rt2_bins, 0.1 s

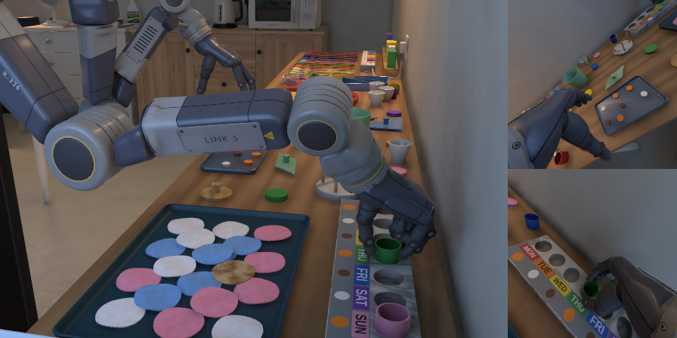R 678 -143 40, -7 19 -98, 94 34 0, 29, tips 15 24 125, 24 68 125, 6 68 126, -10 43 56, -22 42 51. L 314 338 122, 0 0 -100, -100 0 0, 96, tips 15 12 123, 21 -106 124, 4 -106 125, -13 -107 122, -28 -104 102. Base. Camera 646 -798 384, -21 91 -35, 97 22 -1

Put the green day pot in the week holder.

0 128 128 128 128 128 128 219 128 124 129 128 130 129 128 130 129 128 128 128 128 128 128 128 128 128 128 128 128 0 128 128 128 128 128 128 128 128 128 128 128 128 128 128 128 128 128 128
